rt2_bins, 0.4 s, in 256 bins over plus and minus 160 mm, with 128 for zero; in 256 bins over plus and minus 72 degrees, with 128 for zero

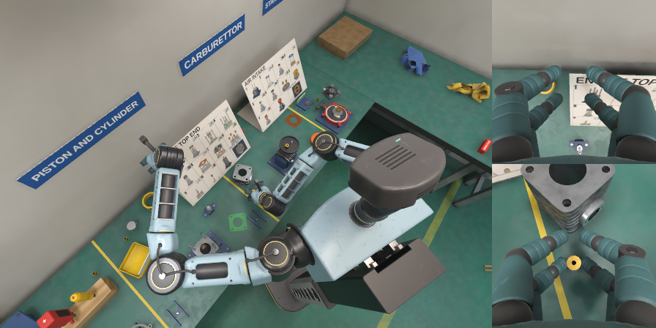R 400 103 35, 69 1 -72, 2 -100 0, 11, tips 19 -14 130, 19 13 130, -19 14 131, -19 -15 131. L 584 415 340, 60 23 -77, 36 -93 0, 26, tips 18 21 131, 19 -21 131, -19 -22 131, -19 21 131. Base. Camera 56 337 1144, 38 -22 -90, -49 -87 0

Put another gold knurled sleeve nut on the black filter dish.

0 128 128 128 128 128 128 255 128 132 126 128 120 125 128 121 125 128 135 125 128 128 128 128 128 128 197 128 128 128 128 128 128 128 128 128 128 128 128 128 128 128
